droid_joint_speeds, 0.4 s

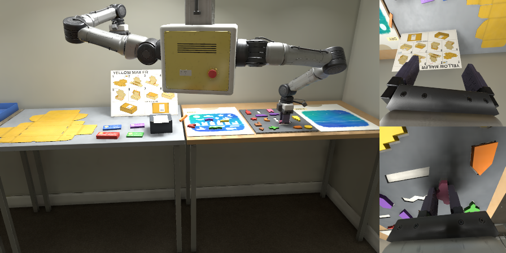R joints 78 72 -117 107 72 -55 -63, 390 -432 36, 0 0 -100, -97 -26 0, 25. L joints 6 102 12 108 108 -103 21, 366 515 446, 0 0 -100, 0 100 0, 94. Torso joints 390. Base. Camera -1267 -189 613, 92 17 -36, 18 -98 -1

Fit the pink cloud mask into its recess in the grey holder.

[-0.05, -0.03, -0.01, -0.05, -0.02, 0.05, 0.01, 0.79, 0.00, 0.00, 0.00, 0.00, 0.00, 0.00, 0.00, 0.00, 0.000, 0.000, 0.000, 0.000]
